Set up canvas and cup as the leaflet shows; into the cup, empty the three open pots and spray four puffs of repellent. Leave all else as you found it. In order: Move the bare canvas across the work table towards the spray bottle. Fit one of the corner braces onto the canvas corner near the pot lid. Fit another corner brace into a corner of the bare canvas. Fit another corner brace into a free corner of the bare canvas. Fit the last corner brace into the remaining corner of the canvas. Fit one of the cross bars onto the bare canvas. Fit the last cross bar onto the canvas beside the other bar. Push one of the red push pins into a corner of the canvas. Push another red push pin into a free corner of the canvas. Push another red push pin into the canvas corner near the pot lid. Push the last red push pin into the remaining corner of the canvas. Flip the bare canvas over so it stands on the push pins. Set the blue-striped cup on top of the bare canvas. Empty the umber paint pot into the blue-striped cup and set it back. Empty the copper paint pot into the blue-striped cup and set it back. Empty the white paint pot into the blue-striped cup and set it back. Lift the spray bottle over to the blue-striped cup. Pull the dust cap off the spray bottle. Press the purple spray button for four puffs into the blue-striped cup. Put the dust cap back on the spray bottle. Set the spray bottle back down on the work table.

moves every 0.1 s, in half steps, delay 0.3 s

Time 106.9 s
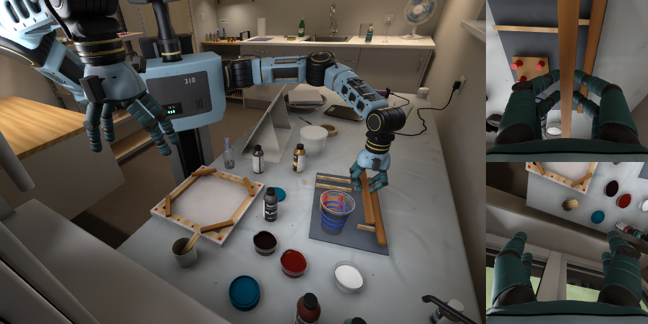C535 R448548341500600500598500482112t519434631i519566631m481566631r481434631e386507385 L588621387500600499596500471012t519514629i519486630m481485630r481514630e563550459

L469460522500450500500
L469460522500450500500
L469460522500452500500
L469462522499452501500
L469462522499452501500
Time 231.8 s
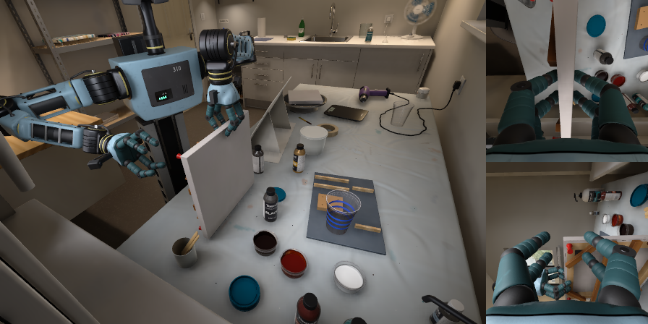C535 R439575369588500452500600501048t518468631i519532631m481533631r481468631e318559414 L483575403500600501586500448013t518514630i519484630m481485630r481514630e498536477

R503496506
hold
hold
hold
hold
B498500496
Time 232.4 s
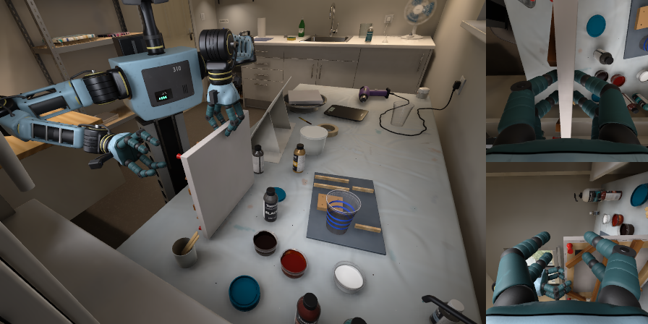C535 R439575369588500452500600501048t518468631i519532631m481533631r481468631e318559414 L483575403500600501586500448013t518514630i519484630m481485630r481514630e498536477

B491501484
B481503466
B472505449
Lt500466477i500549453r500453454 B466506437
B462506431
B461507430
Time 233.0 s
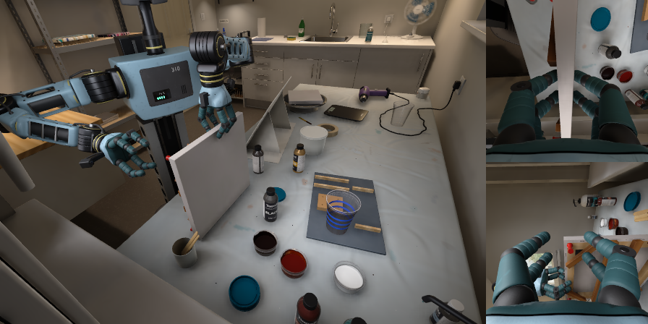C535 R429575371584501446500600501048t518468631i519532631m481533631r481468631e312559421 L475575402500600501582500443013t518514630i519484630m481485630r481514630e495536476

B464507434
B469506443
B477503457
B486502475
hold
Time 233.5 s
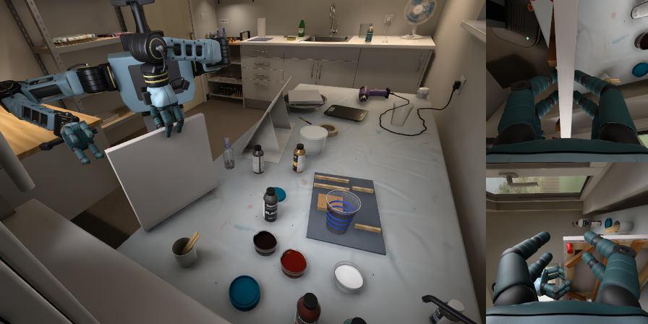C535 R386575388569500428500600500048t518468631i519532631m481533631r481468631e286559462 L438574407501600500566500425013t518514630i519485630m481485630r481514630e476536472

hold
hold
hold
hold
R498496507 L505496517497494497500
